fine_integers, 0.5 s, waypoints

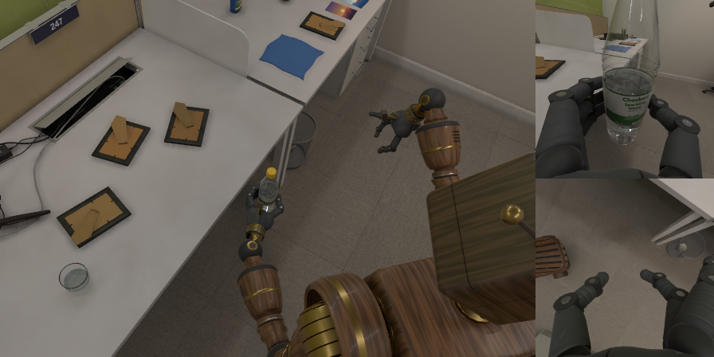R 696 -232 1002, 15 36 -92, 98 -19 8, 46, tips 0 -33 145, 23 103 129, 0 30 147, -23 103 129. L 645 167 864, 88 -46 -14, -47 -88 0, 53, tips 0 38 144, 23 -33 147, 0 -33 147, -23 -33 147. Camera -78 470 2086, 53 -22 -82, -25 -96 9
69622,-23216,100169,-22238,-18739,-5257,4559,0,-3291,14491,2303,10278,12892,0,3038,14660,-2303,10278,12892,64499,16702,86411,20917,-5238,18254,5280,0,3785,14435,2303,-3276,14662,0,-3265,14662,-2303,-3254,14673

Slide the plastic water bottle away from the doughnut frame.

71179,-11085,102968,-26007,-16331,-1996,4599,0,-3330,14465,2303,10269,12901,0,3075,14666,-2303,10269,12901,69014,3172,86346,18716,-8240,16177,3809,0,825,13557,2303,-1528,14265,0,-1518,14264,-2303,-1504,14274
